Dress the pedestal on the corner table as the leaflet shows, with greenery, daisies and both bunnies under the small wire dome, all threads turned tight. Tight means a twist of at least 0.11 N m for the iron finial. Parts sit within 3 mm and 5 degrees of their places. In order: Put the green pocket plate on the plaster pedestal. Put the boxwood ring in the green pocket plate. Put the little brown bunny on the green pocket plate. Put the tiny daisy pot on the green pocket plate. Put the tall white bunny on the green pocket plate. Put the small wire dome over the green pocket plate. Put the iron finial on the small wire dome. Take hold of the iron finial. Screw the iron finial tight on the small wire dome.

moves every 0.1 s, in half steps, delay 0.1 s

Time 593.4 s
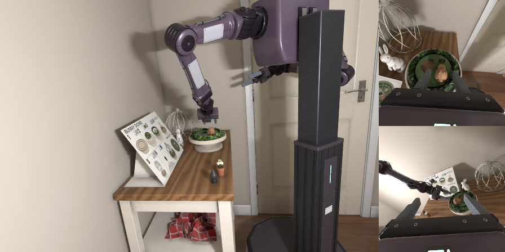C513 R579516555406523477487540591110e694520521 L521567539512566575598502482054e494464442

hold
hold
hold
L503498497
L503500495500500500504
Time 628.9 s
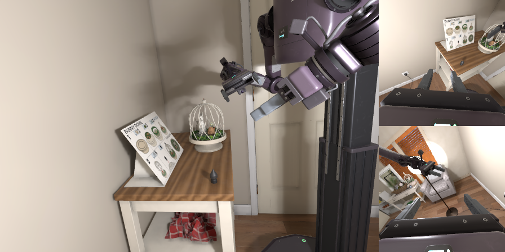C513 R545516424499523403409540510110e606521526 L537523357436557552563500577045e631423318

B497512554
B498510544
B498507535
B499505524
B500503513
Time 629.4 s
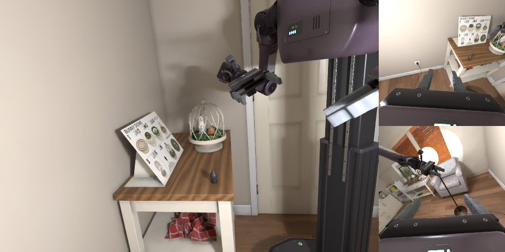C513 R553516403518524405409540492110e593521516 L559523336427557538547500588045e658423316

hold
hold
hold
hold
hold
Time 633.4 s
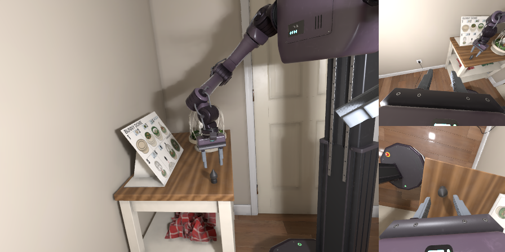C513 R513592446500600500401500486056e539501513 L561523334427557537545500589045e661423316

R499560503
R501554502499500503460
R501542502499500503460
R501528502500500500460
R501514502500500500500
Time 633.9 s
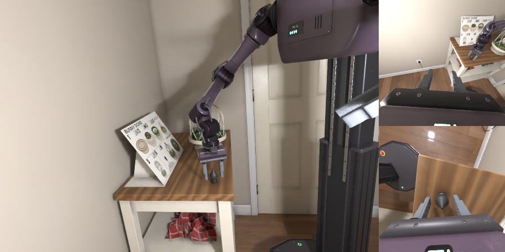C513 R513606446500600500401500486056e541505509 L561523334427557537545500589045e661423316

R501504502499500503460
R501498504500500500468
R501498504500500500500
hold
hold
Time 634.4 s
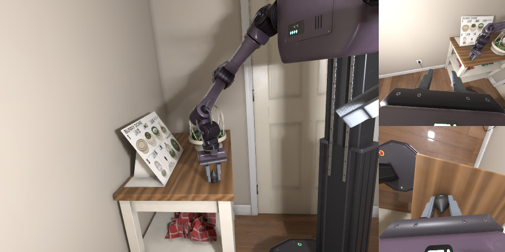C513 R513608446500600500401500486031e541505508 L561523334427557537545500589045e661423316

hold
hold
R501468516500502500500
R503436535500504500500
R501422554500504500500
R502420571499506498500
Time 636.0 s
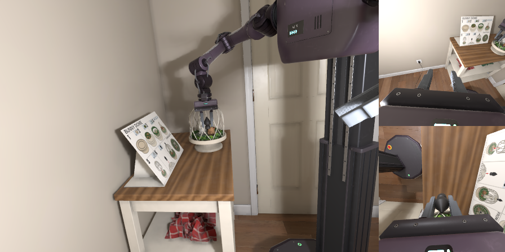C513 R514560497499600499400499502031e553460549 L561523335427557537545500589045e661423316

R504438589500506500500
R505438591500506500500
R505438591500508500500
R505440591500508500500
R504442594500508500500
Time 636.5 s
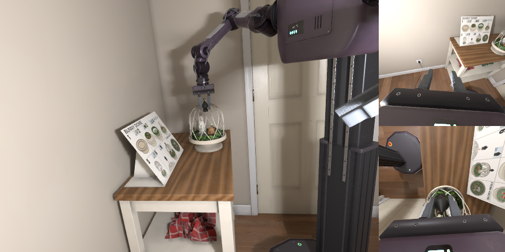C513 R515543522500600499400500509031e567431551 L561523335427557537545500589045e661423316

R504442594502508499500
R504446596502506499500
R504452594500506500500
R502470577500506500500
R504488556500504500500
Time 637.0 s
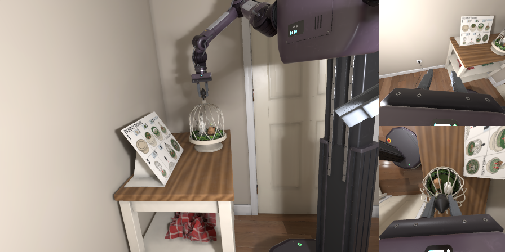C513 R516529548500600500401500516031e578417548 L561523335427557537545500589045e661423316

R504496530
hold
hold
hold
R504498499
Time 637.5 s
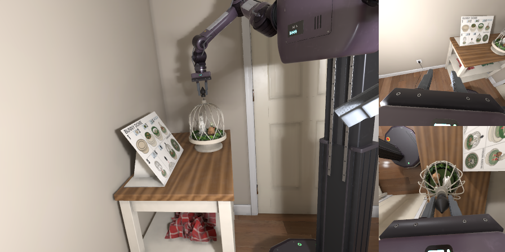C513 R516528553500600500401500517031e578416547 L561523335427557537545500589045e661423316

hold
R504498499
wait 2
R504504499
R504512499
R504516499
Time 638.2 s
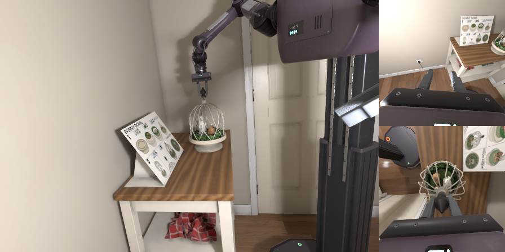C513 R516529553500600499401500517031e578416547 L561523335427557537545500589045e661423316

R503514501
R503510501
hold
hold
R503500501
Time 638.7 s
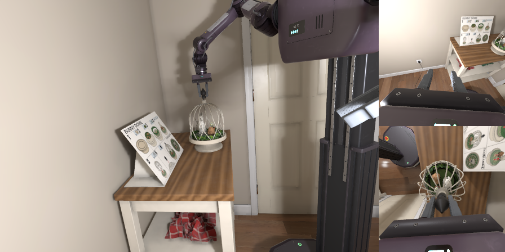C513 R516531553499600500401499517031e577417548 L561523334427557537545500589045e661423316

R503490501
R503488501500502500500
hold
hold
hold
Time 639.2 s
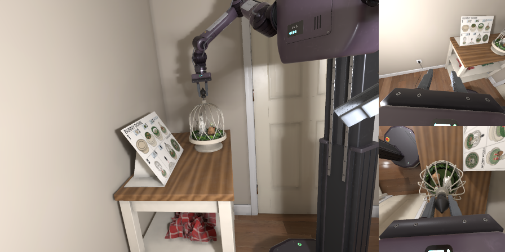C513 R516529553500600500402500518031e578416547 L561523335427557537545500589045e661423316

hold
hold
hold
R501496502
hold
hold
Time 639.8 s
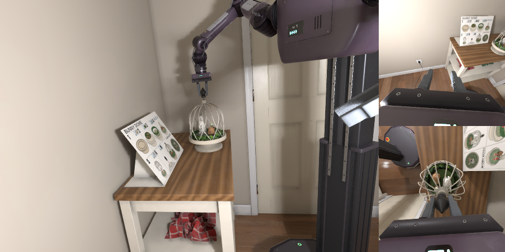C513 R516529553500600500402500518031e578416547 L561523335427557537545500589045e661423316

R504498499
hold
R504500499
R504506499
R504510499
R503510501
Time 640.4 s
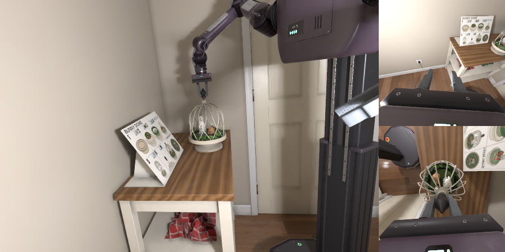C513 R516531553500600500402500518031e578416547 L561523335427557537545500589045e661423316

R502508499
hold
R504498499
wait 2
R503498497500546500500e508516510
R503498497500592500500
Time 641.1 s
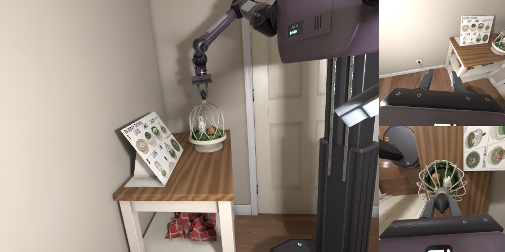C513 R516532553500600500402500518031e577417548 L561523335427557537545500589045e661423316

R503498497500606500500
R502498499500608500500
R502498499500608500500
R502498499501608502500e512524511
R502498499501608502500
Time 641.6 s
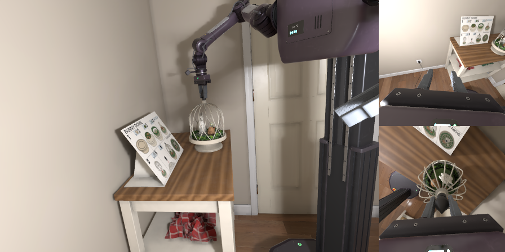C513 R516532553500600500459500591031e580423551 L561523335427557537545500589045e661423316

R504498499500606500500
R504498499500608500500
R504498499500608500500
R504498499500608500500e507522508
R504498499500608500500
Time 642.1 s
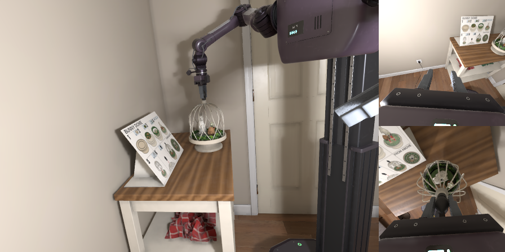C513 R516532553500600500558500581031e582428553 L561523335427557537545500589045e661423316

R504498499500608500500
R504498499500608500500
R502498499500608500500
R501498497500608500500e504520507
R502498499501608502500
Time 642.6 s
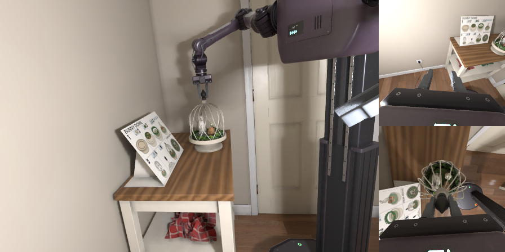C513 R516532553500600500600500490031e584433555 L561523335427557537545500589045e661423316

R502498499501608502500
R502498499500608500500
R502498499500608500500
R502498499501608502500e502498499
R502498499501608502500
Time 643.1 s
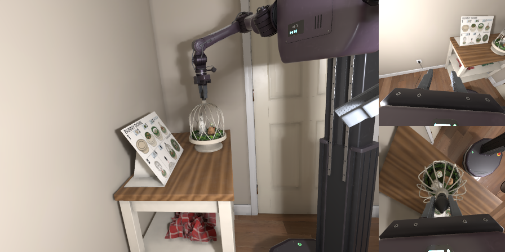C513 R516532553500600500542500409031e585437556 L561523335427557537545500589045e661423316

R502498499500608500500
R502498499500608500500e500498500
R502500499500606500500
R502500499500598500510
R502500499500560500508
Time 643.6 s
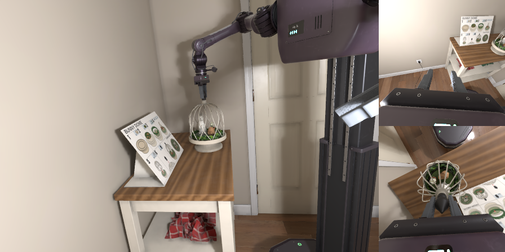C513 R516532553500600500443500418031e585436556 L561523335427557537545500589045e661423316

hold
hold
hold
hold
R504498499500492500500
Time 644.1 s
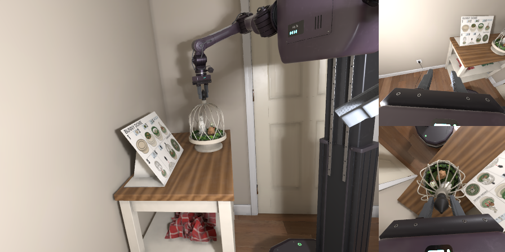C513 R516533553500600500423500436039e585437556 L561523335427557537545500589045e661423316

R504498499500454500500
R503498501501414502500
R503498501501396502500
R504498499500392500500e495490497
R502498499500392500500
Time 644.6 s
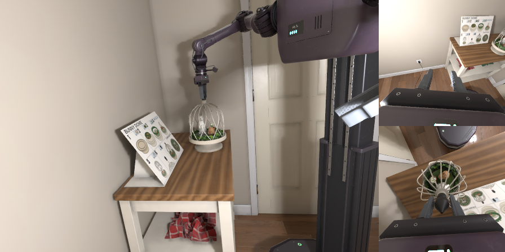C513 R516533553500600500469500405039e584435555 L561523335427557537545500589045e661423316

R502500499500392500500
R504500501500392500500
R502498499500392500500
R502498499502392499500e494488496
R502498499501394502500
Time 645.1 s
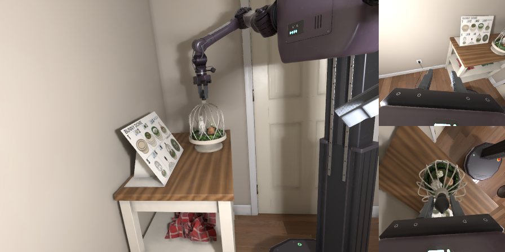C513 R516533553500600500567500426039e583430554 L561523335427557537545500589045e661423316

R504498501500392500500
R503498501500392500500
R502498499500392500500
R502498499501392502500e496486495
R502500499501392502500
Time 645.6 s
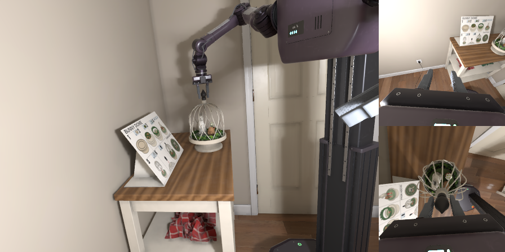C513 R516533553500600500598500520039e581426552 L561523335427557537545500589045e661423316

R503500501500394500500
R504498501500394500500
R502498499500392500500
R502498499500392500500
R502498499500392500500
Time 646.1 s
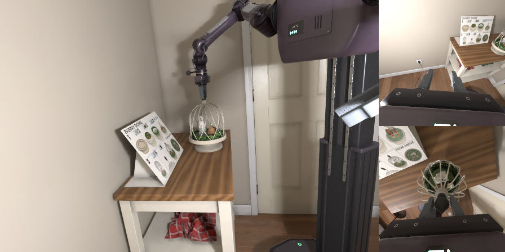C513 R516533553500600500533500595039e578420550 L561523335427557537545500589045e661423316

R504498499501392502500e490482489
R502498499501392502500
R503498501500394500500
R504500501500396500461
R502500499500420500500
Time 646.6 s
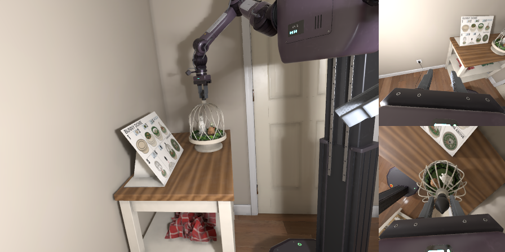C513 R516533553500600500435500576039e575414546 L561523335427557537545501589045e661423316

R501498497500448500500
R502498499500474500500
hold
hold
hold
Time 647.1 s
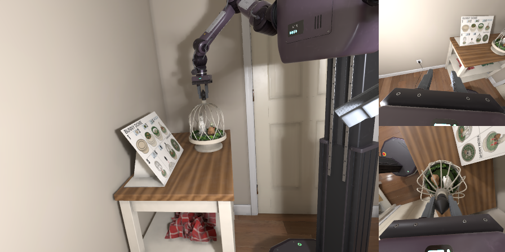C513 R516533553500600500408500540031e572412544 L561523335427557537545500589045e661423316

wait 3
R504498501
hold
hold
R505498503500546500500
R505498503498592501500
R504498501498606501500
R504498501500608500500e519528519
R506498500500608500500
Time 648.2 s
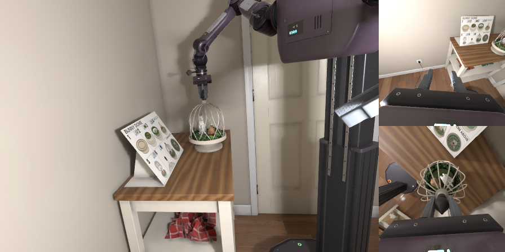C513 R516533553499600500444500583031e575415546 L561523335427557537545500589045e661423316

R506498500500608500500
R506498498500608500500
R506498498499608498500
R506498498498608501500
R503498497498608501500
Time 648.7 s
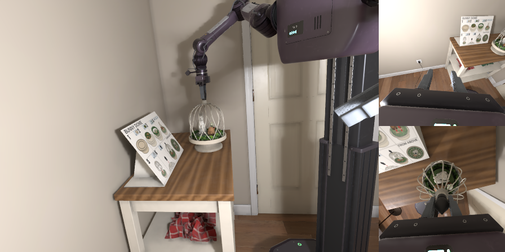C513 R516533554500600501543500590031e579421550 L561523335427557537545500589045e661423316

R503498497500608500500
R503498497500608500500
R505498496498608501500e510524511
R505498496498606501500
R503498497500608500500
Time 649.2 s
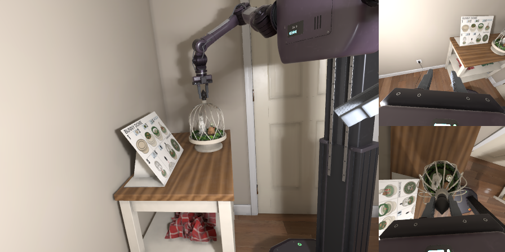C513 R516533554500600501600500508031e582427553 L561523335427557537545500589045e661423316

R503498497500608500500
R503498497501608502500
R503498497501608502500
R501498497500608500500
R501498497500606500500e504524507
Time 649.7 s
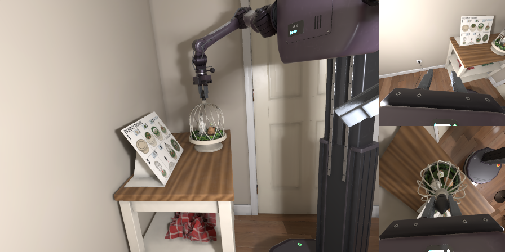C513 R517533553500600500557500418031e583431554 L561523335427557537545500589045e661423316

R502498499501606502500
R502498499501608502500
R502498499501608502500
R502498499500604500500
R502498499500580500500
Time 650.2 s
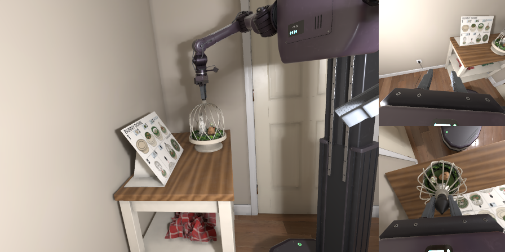C513 R517533553500600500458500409031e585436556 L561523335427557537545500589045e661423316

R503498501500552500510
R503498501500526500508
hold
hold
hold
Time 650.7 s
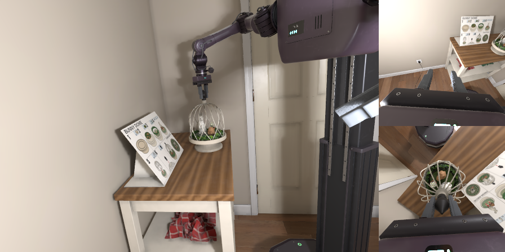C513 R516533553500600500423500436033e585437556 L561523335427557537545500589045e661423316

hold
R502498499500492500500
R502498499500454500500
R502500499501414502500e499494498
R502500499501396502500
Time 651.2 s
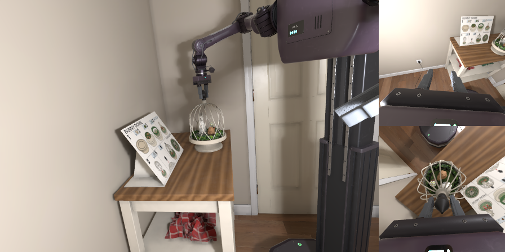C513 R516533553501600500434500425039e585436556 L561523335427557537545500589045e661423316

R504498499500392500500
R504498499500392500500
R502498499500392500500
R503498501500392500500e495490497
R502498499500392500500
